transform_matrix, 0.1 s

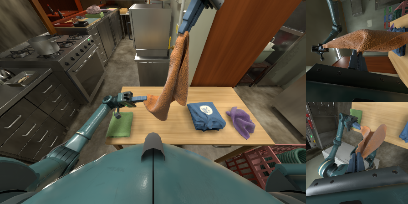R 448 -88 1347, -24 42 -88, 37 -79 -48, 2. L 450 39 1062, -12 -95 28, 37 -30 -88, 4. Base. Head 0 49. Camera 108 0 1428, 66 0 -75, 0 -100 0
right matrix: 0.896 0.372 -0.241 0.448 0.442 -0.794 0.418 -0.088 -0.036 -0.481 -0.876 1.347; gripper: 0.002
left matrix: -0.921 0.371 -0.122 0.450 0.005 -0.302 -0.953 0.039 -0.391 -0.878 0.276 1.062; gripper: 0.004
base: 0.000 0.000 0.000
head: 0.001 0.851

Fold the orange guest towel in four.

right matrix: 0.893 0.407 -0.191 0.448 0.449 -0.791 0.416 -0.093 0.019 -0.457 -0.889 1.338; gripper: 0.000
left matrix: -0.874 0.480 -0.080 0.450 -0.027 -0.212 -0.977 0.051 -0.485 -0.852 0.198 1.070; gripper: 0.001
head: 0.002 0.851
